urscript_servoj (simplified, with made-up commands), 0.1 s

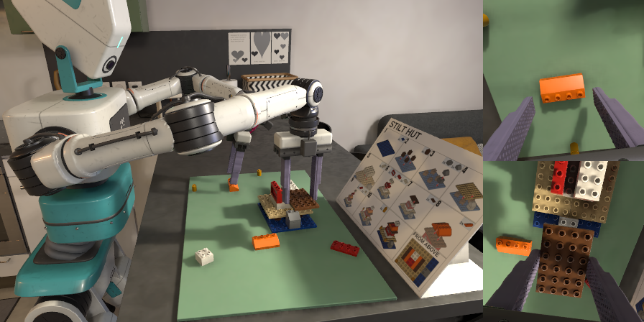R joints 107 18 -103 57 -73 93 -58, 586 -148 1023, 0 -1 -100, 99 10 0, 63. L joints 105 33 -106 91 -68 90 -125, 445 161 955, -21 0 -98, 1 -100 0, 79. Torso joints 355. Base. Camera 353 -867 1415, 11 92 -37, 99 -13 -2
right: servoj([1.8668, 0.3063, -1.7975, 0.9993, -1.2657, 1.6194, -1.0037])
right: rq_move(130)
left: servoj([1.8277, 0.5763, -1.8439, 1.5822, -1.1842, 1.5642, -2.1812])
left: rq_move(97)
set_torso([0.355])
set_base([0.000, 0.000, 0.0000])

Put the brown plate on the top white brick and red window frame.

right: servoj([1.8803, 0.1551, -1.7923, 0.9026, -1.2291, 1.6363, -0.9388])
right: rq_move(150)
